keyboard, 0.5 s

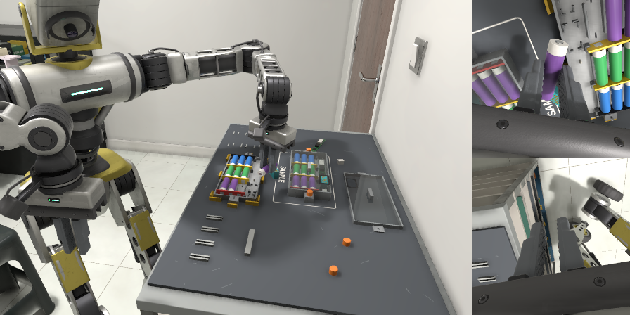R -262 397 450, 0 100 0, -100 0 9, 15. L 88 428 796, -3 99 10, -76 -9 64, 17. Base. Camera 516, 1 45 89, 100 -1 0

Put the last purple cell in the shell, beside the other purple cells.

L> a61 f19 s1 i10 q29 j6 x5
